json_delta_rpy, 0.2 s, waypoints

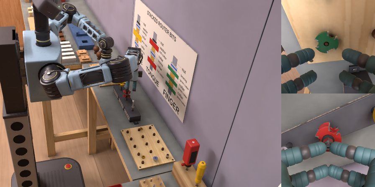R 477 -33 103, 0 0 -100, 35 94 0, 3, tips 19 -9 109, 19 10 109, -19 6 107, -19 -6 107. L 400 206 37, -2 -17 -99, 99 -13 0, 33, tips 19 25 109, 19 -25 110, -19 -24 109, -19 24 109. Base. Camera 6 -1347 1044, 31 76 -57, 94 -32 9

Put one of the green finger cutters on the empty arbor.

{"right": {"position": {"x": -7.0, "y": -8.9, "z": -0.5}, "rotation": {"roll": -0.2, "pitch": -0.2, "yaw": -34.3}, "grip": 0.00, "thumb": {"thumb_x": 0.0, "thumb_y": 6.1, "thumb_z": -4.0}, "index": {"index_x": 0.0, "index_y": -8.7, "index_z": -6.1}, "middle": {"middle_x": 0.0, "middle_y": -5.1, "middle_z": -3.8}, "ring": {"ring_x": 0.0, "ring_y": 5.1, "ring_z": -3.8}}, "left": {"position": {"x": 0.0, "y": 0.1, "z": 0.0}, "thumb": {"thumb_x": 0.0, "thumb_y": -0.1, "thumb_z": -0.1}, "index": {"index_x": 0.0, "index_y": -0.1, "index_z": -0.1}, "middle": {"middle_x": 0.0, "middle_y": -0.3, "middle_z": 0.1}, "ring": {"ring_x": 0.0, "ring_y": 0.3, "ring_z": 0.1}}}
